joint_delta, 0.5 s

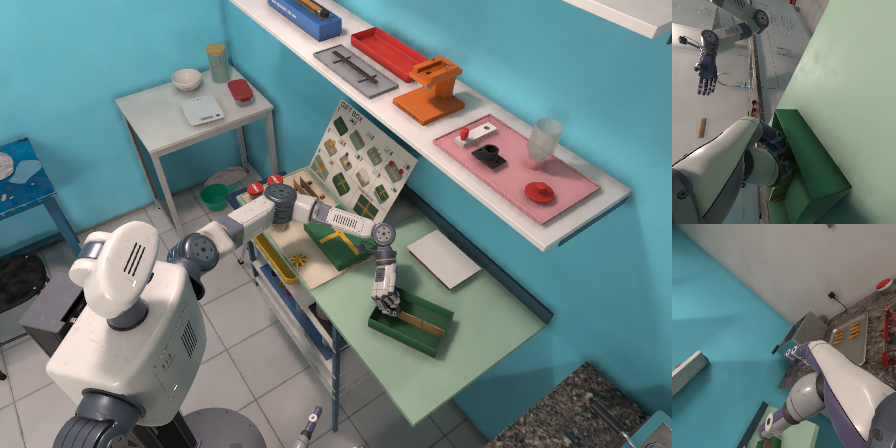R joints 9 16 -14 141 12 -49 98, 500 -82 269, 50 86 3, 86 -50 8, 96, tips 15 -12 123, 21 106 124, 4 106 125, -13 107 122, -28 104 102. L joints 48 67 -54 78 129 -66 -134, 572 374 35, 60 -26 -76, 37 93 -2, 0, tips 14 -40 124, 24 -54 125, 7 -52 125, -10 -43 56, -22 -42 51. Torso joints 730. Camera 562 -422 1248, -14 66 -74, 98 22 1

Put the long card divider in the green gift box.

L500500500500499500500508t500506500i500495500m500495500r500500500l500500500
